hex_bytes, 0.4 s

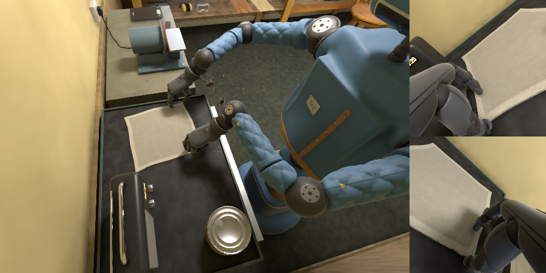R -91 651 590, -9 100 -3, -93 -9 -36, 28, tips 16 16 123, 26 77 125, 6 44 75, -13 40 67. L -5 651 365, -8 100 -3, 93 9 36, 28, tips 16 -16 123, 26 -77 125, 6 -44 75, -13 -40 67. Camera 670, 4 84 54, 100 -4 0

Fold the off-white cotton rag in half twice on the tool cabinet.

7FE7FF807800800800BF880484F8017F77C88048008008008008008008017FC80C800800800BEE80B7B77FE804838804800800800800800800
